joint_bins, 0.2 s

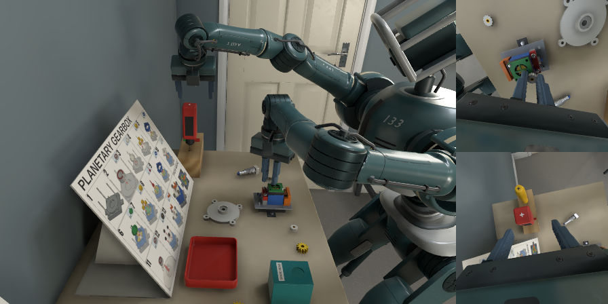R joints 121 -4 -126 29 -71 115 -67, 577 -170 276, -4 -50 -87, -100 7 1, 74. L joints 103 12 -95 101 -77 86 -37, 376 -25 82, 0 0 -100, 81 -59 -1, 18. Torso joints 313. Base. Camera 577 743 576, -9 -88 -47, -100 9 3

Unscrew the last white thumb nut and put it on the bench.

128 128 128 129 128 128 128 172 133 128 123 129 130 123 220 28 128 128 128 128
